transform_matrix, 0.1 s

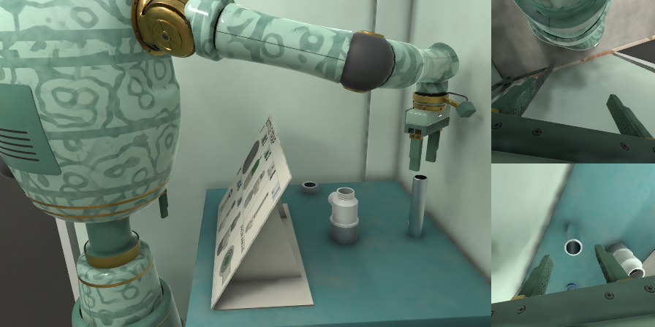R 378 -612 190, -1 0 -100, -95 30 1, 65. L 203 77 -3, 0 -1 -100, 0 100 -1, 110. Base. Camera -561 -718 537, 80 48 -36, 50 -86 -4
right matrix: -0.303 -0.953 -0.011 0.378 -0.953 0.303 -0.003 -0.612 0.006 0.009 -1.000 0.190; gripper: 0.065
left matrix: -1.000 -0.001 0.000 0.203 -0.001 1.000 -0.006 0.077 0.000 -0.006 -1.000 -0.003; gripper: 0.110
base: 0.000 0.000 0.000

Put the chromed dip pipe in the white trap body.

right matrix: -0.294 -0.956 -0.011 0.378 -0.956 0.294 -0.001 -0.612 0.004 0.010 -1.000 0.190
left matrix: -1.000 -0.001 0.000 0.203 -0.001 1.000 -0.006 0.077 0.000 -0.006 -1.000 -0.004
base: 0.000 0.000 0.001
